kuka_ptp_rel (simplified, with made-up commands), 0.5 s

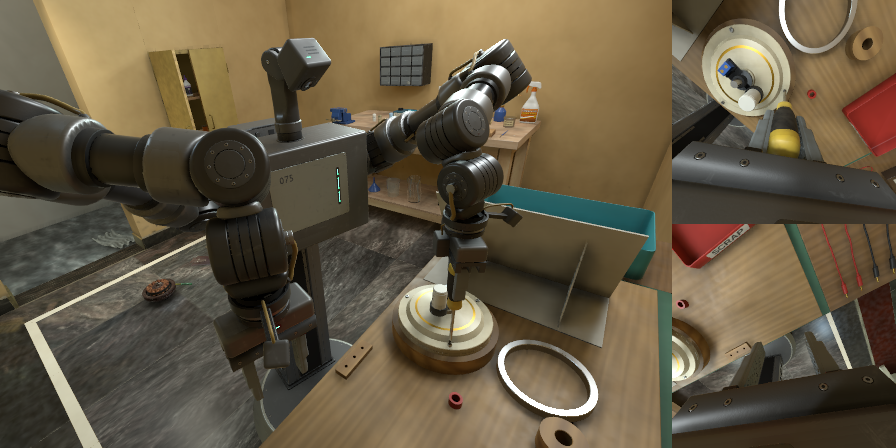R joints 133 34 -122 110 -72 30 -19, 489 -271 248, 0 0 -100, 0 -100 0, 56. L joints 124 8 -112 97 -69 32 50, 507 77 231, 0 0 -100, 79 -61 0, 29. Torso joints 690. Base. Camera 787 -345 634, -75 46 -48, 56 83 -7

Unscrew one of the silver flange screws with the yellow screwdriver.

R: PTP_REL {A1 -0.09, A2 0.00, A3 0.03, A4 0.14, A5 0.07, A6 -0.14, A7 0.17}
L: PTP_REL {A1 -0.17, A2 -0.06, A3 -0.01, A4 -0.22, A5 0.11, A6 -0.11, A7 60.97}
L: GRIP(0.0)
SET_torso({t1 1.1})
